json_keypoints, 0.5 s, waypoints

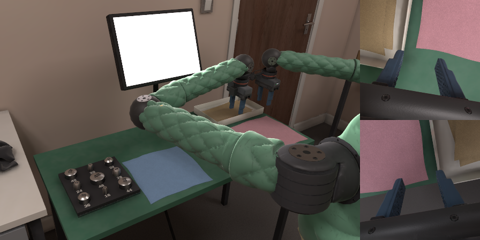R 804 -138 103, 1 0 -100, 97 25 0, 50. L 759 35 102, 3 1 -100, -97 -25 -3, 50. Base. Camera -360 696 727, 83 -29 -48, -31 -95 4
{"right": {"points": [803.8, -137.4, 223.2, 770.8, -146.5, 103.0, 838.1, -128.9, 103.3]}, "left": {"points": [755.6, 33.8, 222.4, 725.3, 25.6, 101.4, 793.1, 43.5, 103.5]}, "base": [0.0, 0.0, 0.000]}

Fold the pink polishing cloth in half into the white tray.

{"right": {"points": [707.9, -180.1, 189.6, 674.0, -189.2, 69.6, 741.3, -171.6, 69.5]}, "left": {"points": [662.2, -6.9, 187.9, 628.9, -15.7, 67.8, 696.7, 1.9, 68.1]}}
